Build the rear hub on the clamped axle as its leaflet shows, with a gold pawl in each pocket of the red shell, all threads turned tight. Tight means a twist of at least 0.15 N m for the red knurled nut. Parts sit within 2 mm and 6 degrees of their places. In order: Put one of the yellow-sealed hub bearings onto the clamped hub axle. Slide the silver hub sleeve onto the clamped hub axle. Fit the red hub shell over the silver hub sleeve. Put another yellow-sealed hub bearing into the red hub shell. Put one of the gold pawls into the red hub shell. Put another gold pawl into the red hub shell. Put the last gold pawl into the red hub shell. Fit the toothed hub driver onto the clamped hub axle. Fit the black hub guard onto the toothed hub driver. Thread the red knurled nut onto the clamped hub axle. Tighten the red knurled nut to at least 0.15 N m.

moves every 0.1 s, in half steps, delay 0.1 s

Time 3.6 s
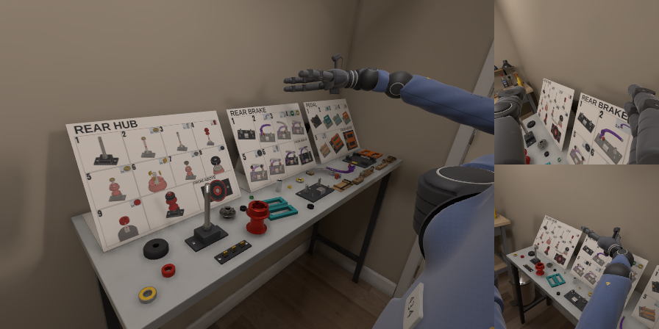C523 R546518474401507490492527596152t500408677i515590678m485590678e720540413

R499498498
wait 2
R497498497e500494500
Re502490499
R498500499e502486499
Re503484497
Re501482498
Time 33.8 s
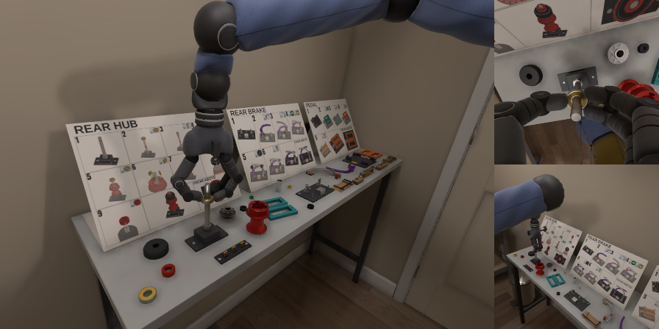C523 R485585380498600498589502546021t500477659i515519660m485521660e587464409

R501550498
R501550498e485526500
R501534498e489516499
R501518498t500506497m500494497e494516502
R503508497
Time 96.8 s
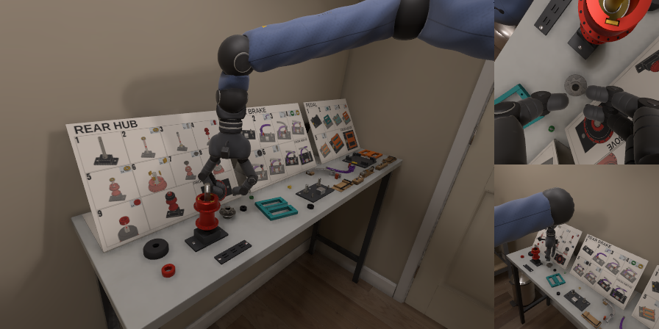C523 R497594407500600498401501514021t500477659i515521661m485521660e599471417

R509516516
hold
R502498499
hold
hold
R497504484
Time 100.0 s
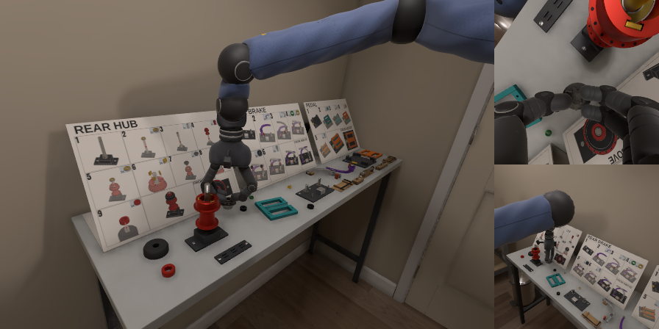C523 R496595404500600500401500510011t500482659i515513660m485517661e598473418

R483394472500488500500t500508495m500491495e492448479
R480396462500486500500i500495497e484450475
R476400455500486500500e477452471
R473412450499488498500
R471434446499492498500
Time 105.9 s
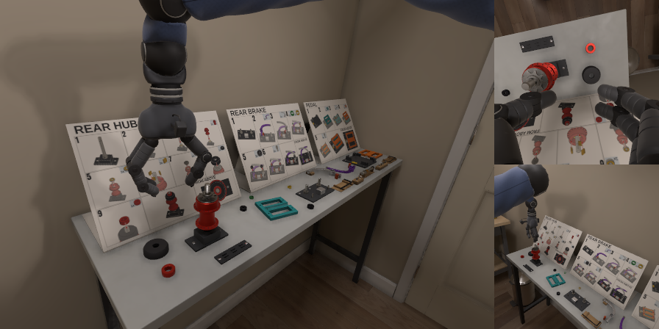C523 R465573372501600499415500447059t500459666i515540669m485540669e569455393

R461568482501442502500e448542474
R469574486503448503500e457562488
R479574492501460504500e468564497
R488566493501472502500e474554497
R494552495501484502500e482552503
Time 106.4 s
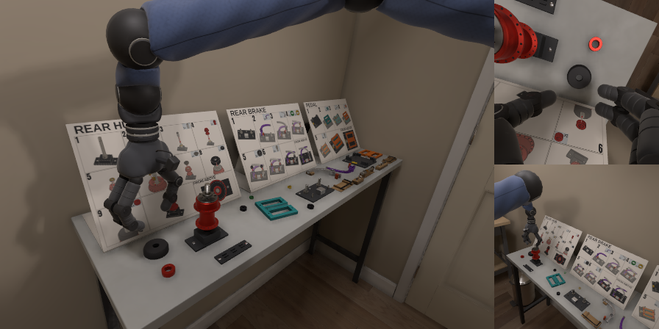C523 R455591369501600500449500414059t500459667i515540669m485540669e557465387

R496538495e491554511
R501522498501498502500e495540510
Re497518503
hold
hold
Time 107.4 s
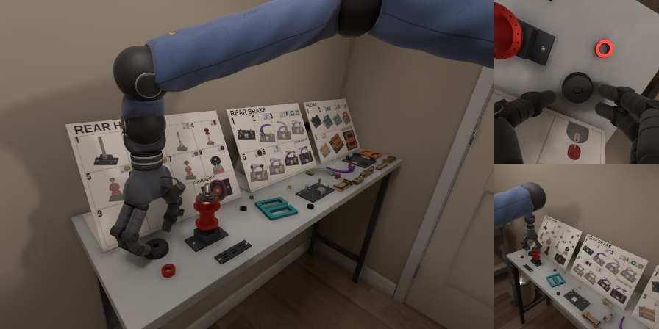C523 R457603367500600500456500410059t500459667i515540669m485540669e556475390

R505520494
R501518496
R499512498
R501504498
R501502498t500502497i500496494m500496494
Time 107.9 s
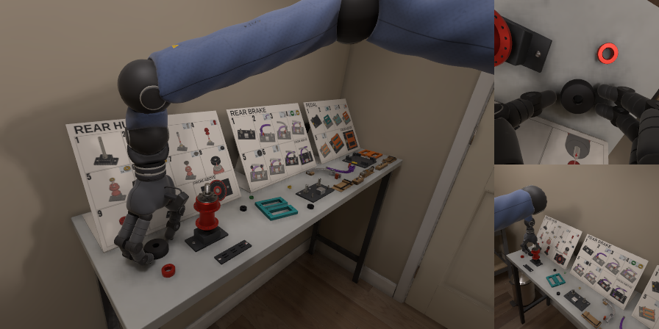C523 R458608367500600500456500410059t500459667i515540669m485540669e556478391

R501502498t500505492i500495492m500495492
R501504498
R501504498i500497496m500497496
R501504498
R501504498t500501499
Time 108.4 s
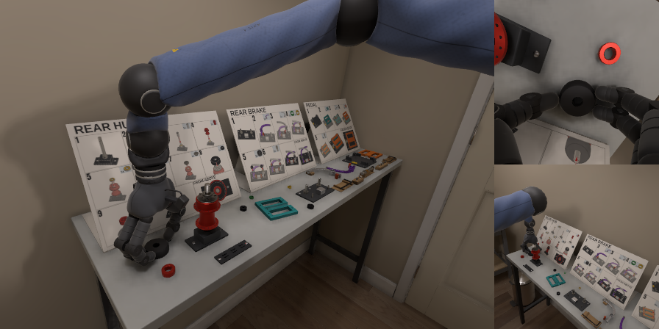C523 R458610367500600500456500410048t500464660i515535661m485534661e556479391

R501504498t500500503
Rt500501504i500498499m500498499
Rm500498500
Rt500504499i500496500m500496500
Rt500505498i500496500
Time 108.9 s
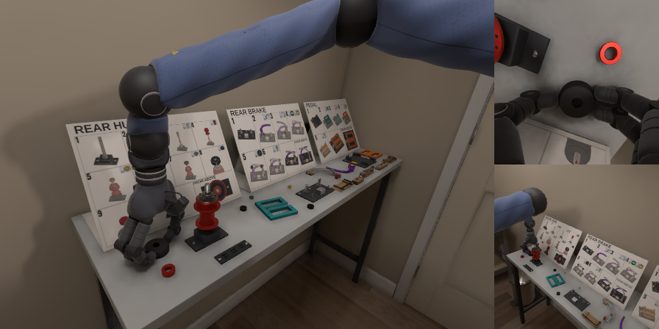C523 R458611366500600500456500410048t500463662i515533660m485533660e556480391

R501498498t500506496i500496499m500495499
R501490498i500496499
R503476497t500506497m500495499
R504460499i500495499
R509438502
R515418508e520454504
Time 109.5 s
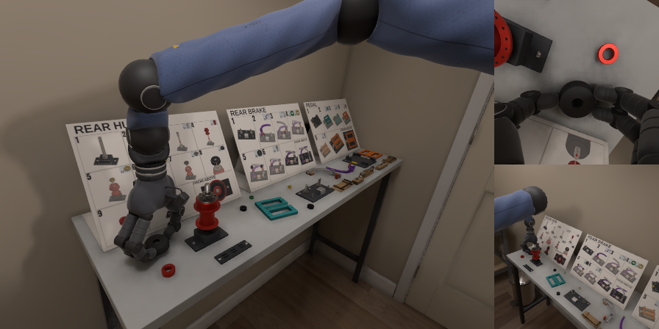C523 R458607367500600500456500410046t500464660i515533660m485533660e557477392

R524404518500498500500
R532398522500496500500
R537398527500494500500
R543400533501494498500e546446514
R546412536501496498500e546450514
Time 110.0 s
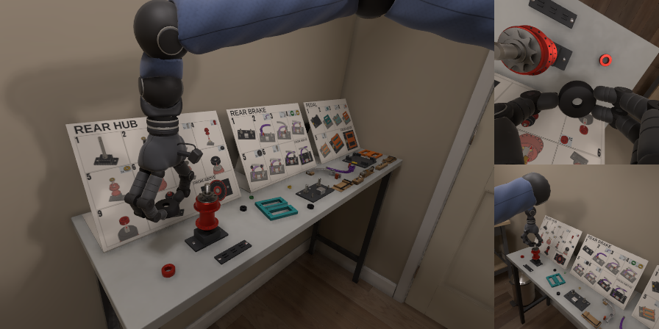C523 R465583372499600500459500409046t500464660i515532660m485533660e568463396

R548428534499498498500e547464517
R543452531499498498500e541480519
R535474525
R524490516
R515498510
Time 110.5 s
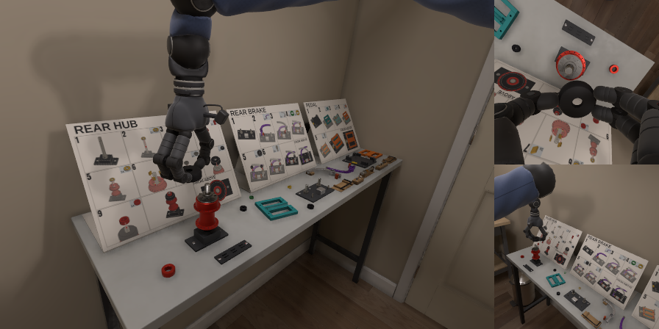C523 R476568381499600500461500408046t500464660i515532660m485533660e581454401

R509500503
hold
R503498497
hold
hold
hold
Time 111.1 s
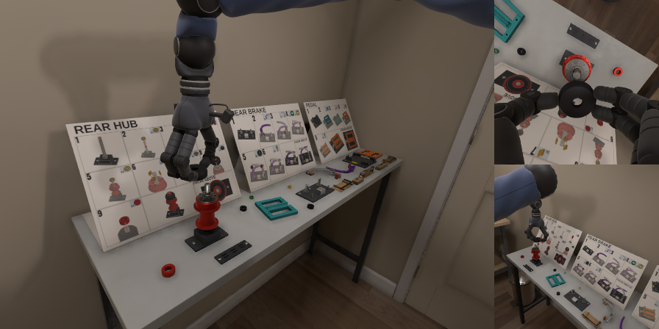C523 R478568382500600500461500408046t500464660i515532660m485533660e583454403

R522500491494500502500
R540504486489500505500
R542508487491500505500
R528510490
R512512490
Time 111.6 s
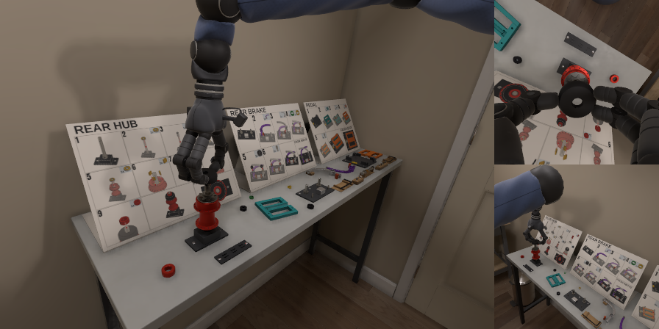C523 R485570380497600495461494408046t500464660i515532660m485533660e590457408

R502512493
R501512496
R501512498e496508501
R504510499e496506499
R503508497
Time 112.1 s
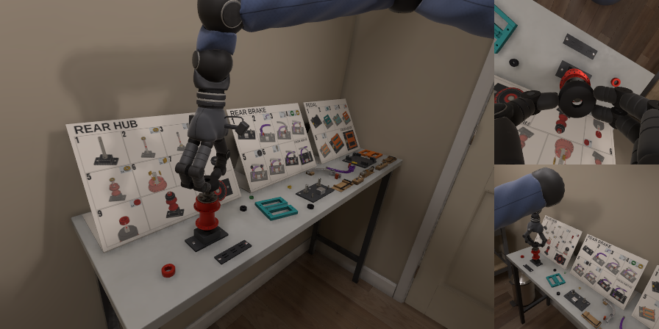C523 R485574380498600495461494408046t500464660i515532660m485533660e590459409

R501510496
R499514498
R499514498
R501512498
R502512499
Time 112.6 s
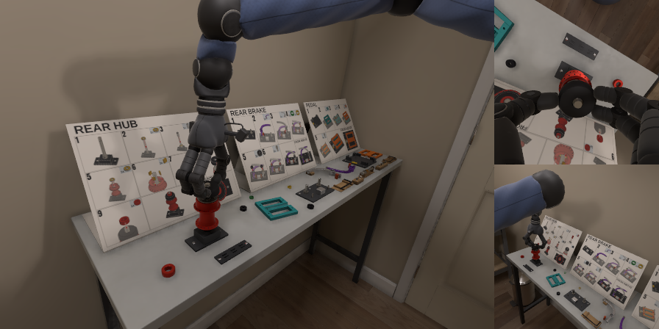C523 R485578380498600495461494408046t500464660i515532660m485533660e590460409

R502510499
R499508498
R499504498
hold
R501500498
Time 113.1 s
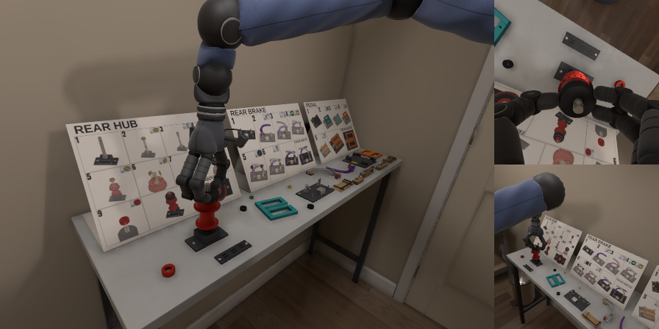C523 R485580380498600495461494408046t500464660i515532660m485533660e589462410

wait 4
Rt500505498i500496499m500496500
Rt500502499i500498500m500498500
Rt500499501i500501500m500501500
Rt500499502i500502500m500502500
Rt500497506i500503502m500503503
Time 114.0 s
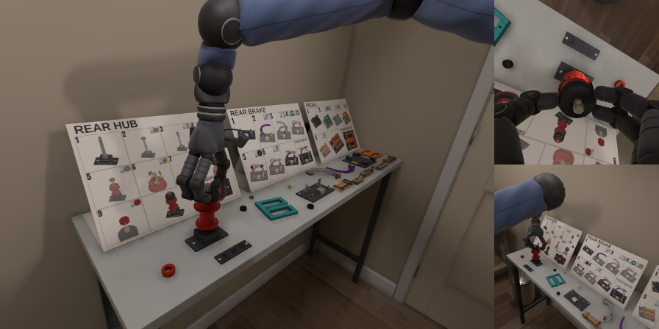C523 R485580380497600495461494408047t500464660i515533660m485534660e589462410

Rt500496507i500504504m500503505
Rt500490510i500506509m500506509
Rt500496505i500505508
Rt500499500
Rt500502498
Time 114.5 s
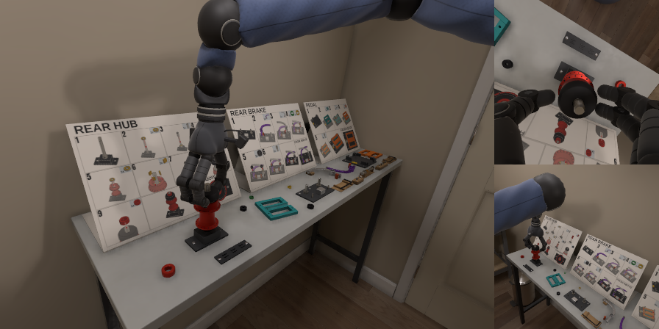C523 R485581380498600495461494408063t500455670i515540668m485541669e589462410

Rt500501498
Rt500502498
R501494498t500500499
R501474498
R499448496t500500499i500497496m500497496
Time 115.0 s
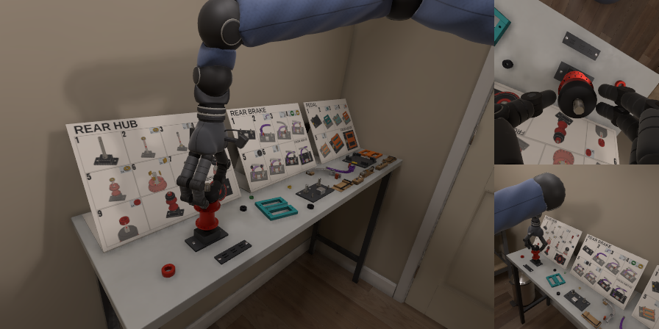C523 R485581380498600495461494408060t500458668i515541670m485541670e589462410

R495432489500496500500t500508493i500489490m500489490e498466486
R489430478502490499500t500512491i500488491m500488491
R482446468502488499500i500490494m500489494
R475470459501488498500i500494498m500499498
R466502450503484497500t500502499m500497500
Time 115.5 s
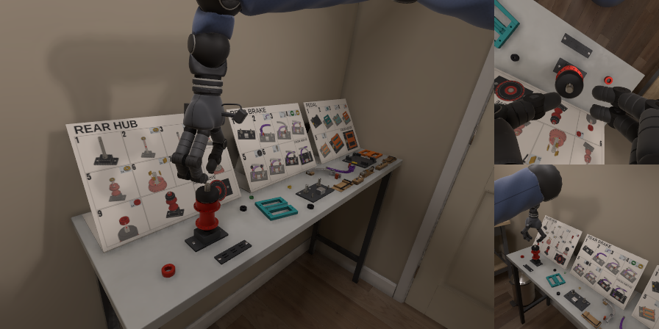C523 R483566376497600495467495406039t500468660i515530661m485529660e589454406

R457528440506478498500t500502500m500498500e431504458
R455554432506472498500t500496503i500497499m500495499e424516456
R455572432504470499500t500502500i500499500m500498500e423530458
R458588437504476501500t500504498i500498499m500498499e427546465
R465596446502484501500t500504498i500501500m500501500e433554470
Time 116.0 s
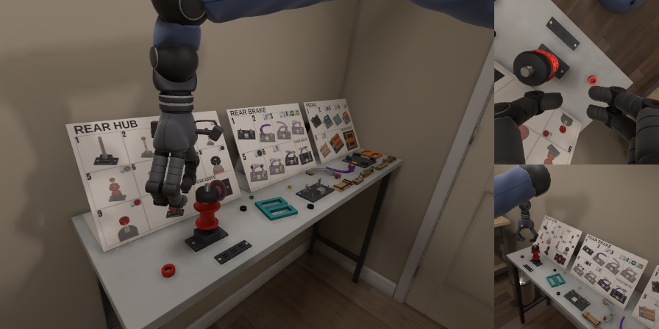C523 R472576362501600498487499401034t500469660i515525660m485525660e571455395

R475592457501490502500
R483582470501496502500t500500501
R490562482
R497544490
R501522496
